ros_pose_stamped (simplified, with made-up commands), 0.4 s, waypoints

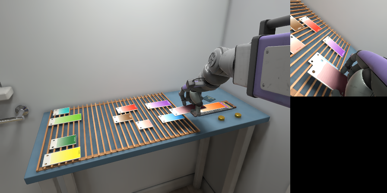R 651 -109 68, 0 0 -100, 100 0 0, 19, tips 17 21 105, 16 76 106, 6 35 82, -9 31 74, -18 32 67. Base. Camera 192 208 396, 84 -29 -45, -33 -94 -1
pose: {position: {x: 0.6506, y: -0.1090, z: 0.0678}, orientation: {x: -0.707, y: -0.707, z: -0.001, w: 0.001}}
gripper: {position: 0.0189}
thumb: {thumb_x: 0.0166, thumb_y: 0.0215, thumb_z: 0.1049}
index: {index_x: 0.0164, index_y: 0.0759, index_z: 0.1055}
middle: {middle_x: 0.0062, middle_y: 0.0348, middle_z: 0.0823}
ring: {ring_x: -0.0086, ring_y: 0.0305, ring_z: 0.0743}
little: {little_x: -0.0178, little_y: 0.0315, little_z: 0.0666}
base: {forward: 0.0000, left: 0.0000, turn_left: 0.000}

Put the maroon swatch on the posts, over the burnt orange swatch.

pose: {position: {x: 0.7109, y: -0.2622, z: 0.0692}, orientation: {x: -0.707, y: -0.707, z: 0.000, w: 0.000}}
gripper: {position: 0.0165}
thumb: {thumb_x: 0.0166, thumb_y: 0.0229, thumb_z: 0.1051}
index: {index_x: 0.0166, index_y: 0.0737, index_z: 0.1050}
middle: {middle_x: 0.0062, middle_y: 0.0349, middle_z: 0.0823}
ring: {ring_x: -0.0088, ring_y: 0.0305, ring_z: 0.0733}
little: {little_x: -0.0171, little_y: 0.0317, little_z: 0.0670}
base: {forward: 0.0002, left: 0.0000, turn_left: 0.000}
